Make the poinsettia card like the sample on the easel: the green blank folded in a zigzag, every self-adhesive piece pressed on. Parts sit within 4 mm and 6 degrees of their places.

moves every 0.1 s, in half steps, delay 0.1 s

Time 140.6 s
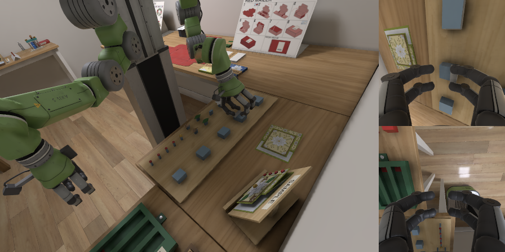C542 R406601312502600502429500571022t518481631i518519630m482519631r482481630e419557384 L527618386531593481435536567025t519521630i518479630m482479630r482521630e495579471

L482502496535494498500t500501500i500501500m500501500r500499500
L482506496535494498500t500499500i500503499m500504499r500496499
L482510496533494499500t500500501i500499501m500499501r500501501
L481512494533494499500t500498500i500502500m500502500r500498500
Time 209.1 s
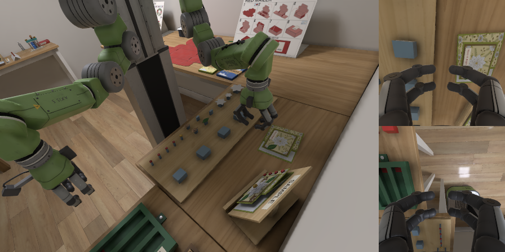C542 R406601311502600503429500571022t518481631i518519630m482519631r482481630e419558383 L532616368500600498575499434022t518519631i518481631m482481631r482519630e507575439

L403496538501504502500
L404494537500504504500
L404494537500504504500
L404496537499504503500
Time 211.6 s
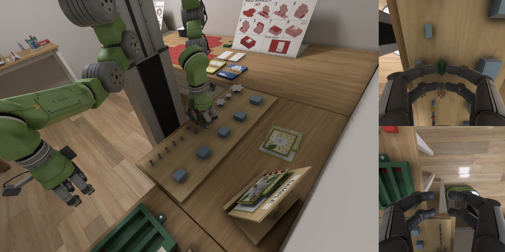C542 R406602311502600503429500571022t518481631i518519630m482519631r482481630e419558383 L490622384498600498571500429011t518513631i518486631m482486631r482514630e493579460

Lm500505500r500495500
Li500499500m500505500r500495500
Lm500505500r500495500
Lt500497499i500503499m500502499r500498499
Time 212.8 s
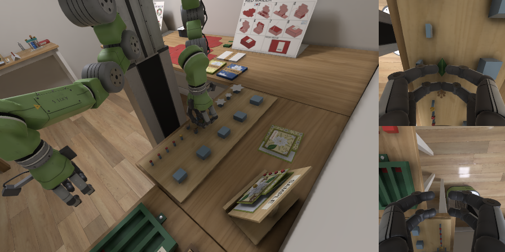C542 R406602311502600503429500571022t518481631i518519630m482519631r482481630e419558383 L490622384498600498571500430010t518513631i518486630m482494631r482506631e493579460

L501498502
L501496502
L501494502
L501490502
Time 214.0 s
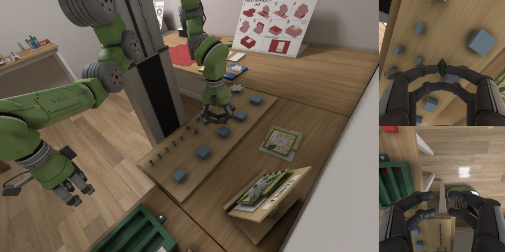C542 R406601311502600503429500571022t518481631i518519630m482519631r482481630e419558383 L507617378499600497598501482010t518513630i518487631m482494631r482506631e497574454

L581500475499414498500
L581500475499416498500
L583500474499416498500e531488460
L583500474499416498500
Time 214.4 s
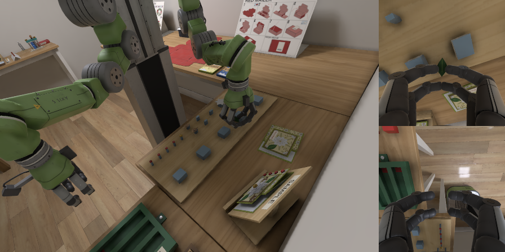C542 R406601311503600502429500571022t518481631i518519630m482519631r482481630e419558383 L525617372501600498590500544010t518513630i518487631m482494631r482506631e503569446

L581500475499416498500
L580498473497416499500
L580498473497416499500
L583498474499416498500
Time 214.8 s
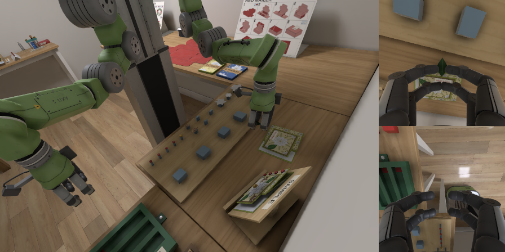C542 R406601311503600502429500571022t518481631i518519630m482519631r482481630e419558383 L543618365502600499546500589010t518513630i518487631m482494631r482506631e511565437

L583500474499416498500
L579500474499418498500
L565500478499432498500
L548498485499450498500
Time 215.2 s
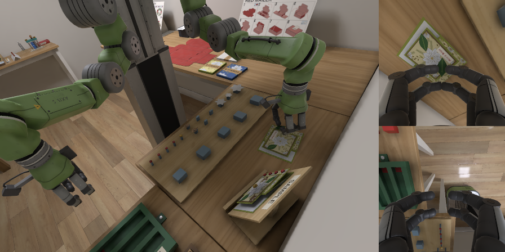C542 R406602311502600502429500571022t518481631i518519630m482519631r482481630e419558383 L560618359502600501485499599010t518513630i518487631m482494631r482506631e521556426

L524498495499472498500
L506498499
hold
hold
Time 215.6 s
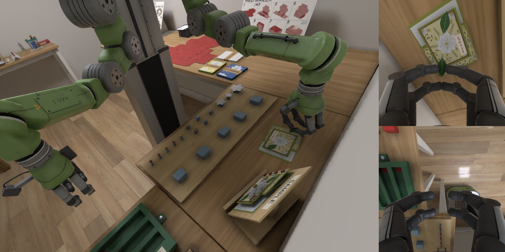C542 R406601311502600502429500571022t518481631i518519630m482519631r482481630e419558383 L567618357503600502461499592010t518513630i518487631m482494631r482506631e526552422

L496514502497502499500
L496530502497504499500
L496534502
L498528501500502500500e500514496
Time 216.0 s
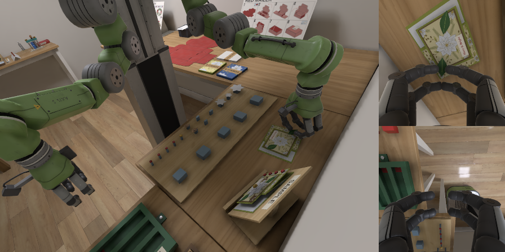C542 R406602311502600503429500571022t518481631i518519630m482519631r482481630e419558383 L567621357503600501463500593010t518513630i518487631m482494631r482506631e525554423

Re501500497 L498526501e501516497
L499520503t500497499i500504498
L501508502t500499499i500502498m500501498r500499498
L499502503t500503500i500498500m500493500r500507500
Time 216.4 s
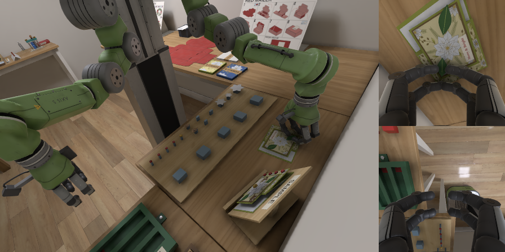C542 R406602311502600503429500571022t518481631i518519630m482519631r482481630e419559383 L566627357503600501464500593010t518513631i518487631m482494631r482506631e525557422

Lt500505500i500496500m500489500r500511500
Lt500505500i500495500m500489500r500511500
hold
Li500498500
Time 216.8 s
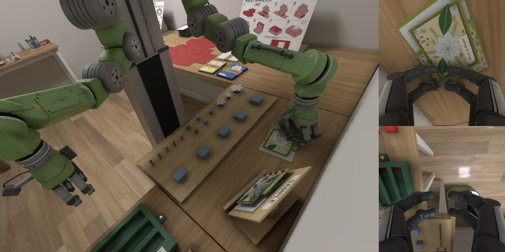C542 R406601311502600503429500571022t518481631i518519630m482519631r482481630e419558383 L566628357503600501464500593017t518517631i518484630m482486631r482515630e525557422

hold
hold
hold
L499496503
L502494504501500497500
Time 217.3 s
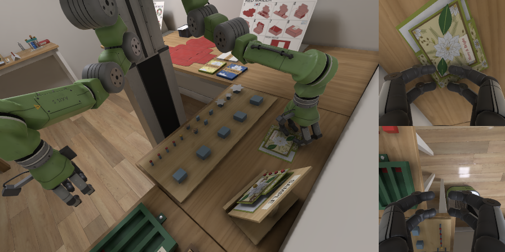C542 R406601311502600503429500571022t518481631i518519630m482519631r482481630e419558383 L566628357503600501464500593020t518518630i518482630m482482630r482518630e525557423

L502494504503500492500
L500496504503500492500
L499498503502500495500
hold
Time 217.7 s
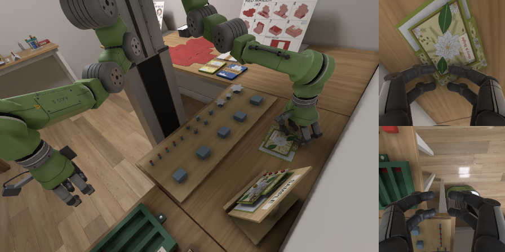C542 R406602311502600503429500571022t518481631i518519630m482519631r482481630e419558383 L567627357507600503464500593020t518518630i518482630m482482630r482518630e524558423

hold
Lt500496500i500502500m500503500r500498500
Lt500494500i500505500m500505500r500495500
hold
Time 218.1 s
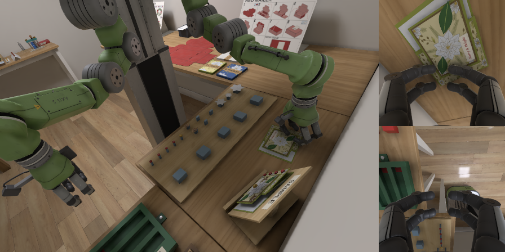C542 R406601311502600503429500571022t518481631i518519630m482519631r482481630e419558383 L567627357508600503464500593018t518516630i518483630m482483630r482517630e524558422

Lt500496500i500505500m500505500r500495500
Lt500497500i500505500m500505500r500495500
Li500505500m500505500r500495500
Lt500497500i500505500m500505500r500495500
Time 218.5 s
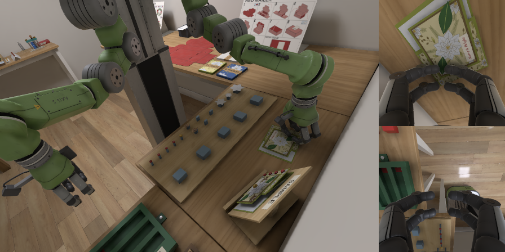C542 R406602311502600503429500571022t518481631i518519630m482519631r482481630e419558383 L567627357508600503464500593006t518511630i518489630m482489631r482511630e524558422

Lt500497500i500505500m500505500r500495500
Lt500496500i500505500m500505500r500495500
Lt500496500
Lt500498500i500501500m500501500r500499500
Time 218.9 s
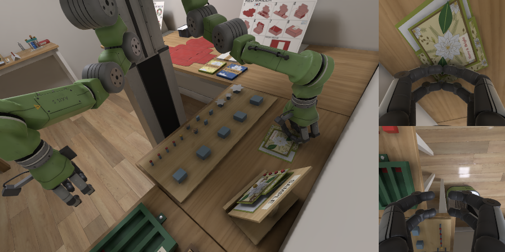C542 R406602311502600503429500571022t518481631i518519630m482519631r482481630e419558383 L567627357508600503464500593000t518507631i518494631m482494631r482507631e524558422

Lt500498499i500504498m500505498r500496498
L500500504t500498498m500505497r500495497
hold
Li500504498
L499504503
L499510503r500496498
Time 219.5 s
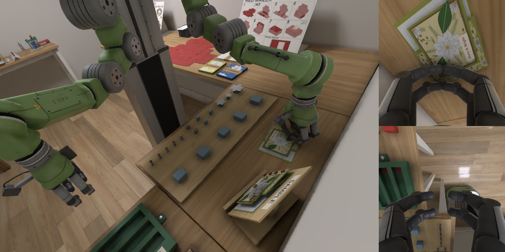C542 R406601311502600503429500571022t518481631i518519630m482519631r482481630e419558383 L567627357508600503464500593000t518507630i518494631m482494631r482506631e524558423

L497514504
L496516506i500504498r500495497
L496516506r500495498
hold
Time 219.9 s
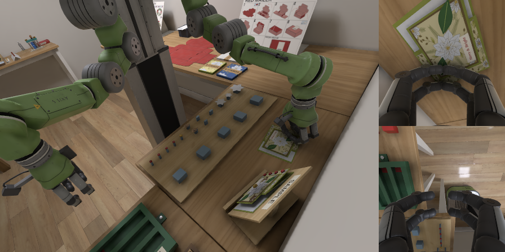C542 R406601311503600502429500571022t518481631i518519630m482519631r482481630e419558383 L567628357508600502464501593000t518507629i518495629m482494631r482506631e524558423

hold
L498516505
L496518506m500505497
hold
hold
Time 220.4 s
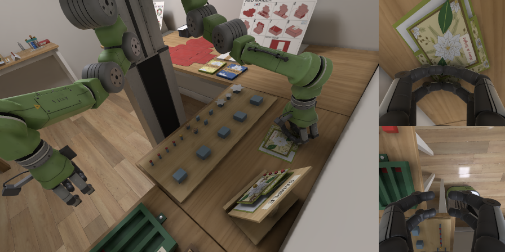C542 R406601311503600502429500571022t518481631i518519630m482519631r482481630e419559383 L567628357508600502464501593000t518507629i518495629m482494631r482506631e524558423

L496514506
L498510505
L498506505
L500502504
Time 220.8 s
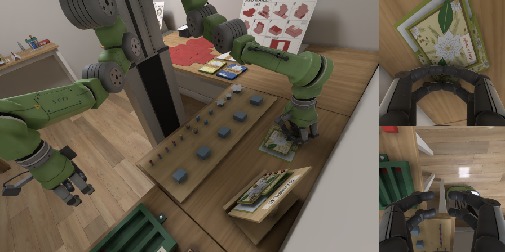C542 R406602311503600503429500570022t518481631i518519630m482519631r482481630e419559383 L567628357508600502464501593000t518507629i518495628m482494631r482506631e524558422

L500498504
L500494504
L499486503
L499472503
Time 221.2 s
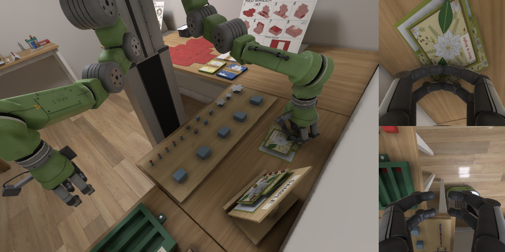C542 R406602311502600503429500571022t518481631i518519630m482519631r482481630e419559383 L567627357508600503464500593000t518507630i518495630m482494631r482506631e524558422

L499458503
L500450504
L499454503
L499468503
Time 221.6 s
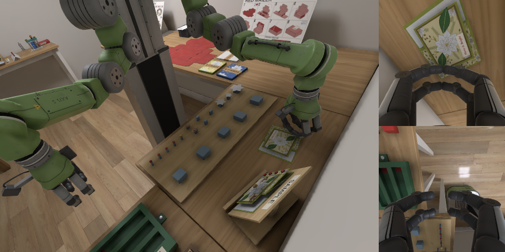C542 R406601311502600503429500571022t518481631i518519630m482519631r482481630e419558383 L567619357508600503464501593000t518507630i518495630m482494631r482506631e524555423

L501484502
Li500503499m500504498r500496498
hold
L499498503t500498499
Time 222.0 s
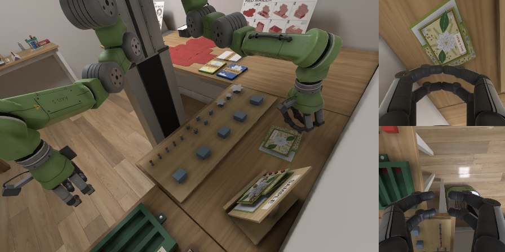C542 R406601311502600503429500571022t518481631i518519630m482519631r482481630e419558383 L567615357508600503464500593000t518507630i518495630m482494631r482506631e524553423

Lt500499499m500503498r500497498
Lt500506506i500495506m500496504r500504504
Lt500525516i500473517m500473516r500527516
Lt500547520i500453519m500452519r500545519
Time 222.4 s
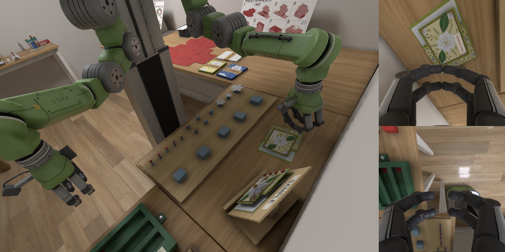C542 R406601311502600503429500571022t518481631i518519630m482519631r482481630e419558383 L567615357508600503464500593001t518510633i518493633m482492633r482508633e524553423

Lt500554511i500443511m500439511r500558512
Lt500543501i500457501m500456501r500543502
hold
Lt500511497i500486497m500489497r500512497
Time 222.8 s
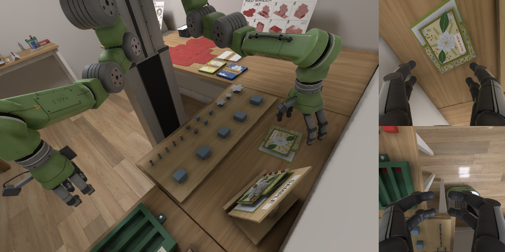C542 R406601311502600503429500571022t518481631i518519630m482519631r482481630e419558383 L567615357508600503464500593116t518568649i518436649m482433649r482565649e524553423

Lt500504499r500507498
Lt500503499
Lt500494500i500503500m500503500r500499499
L494498505t500486500i500509500m500509500r500492500
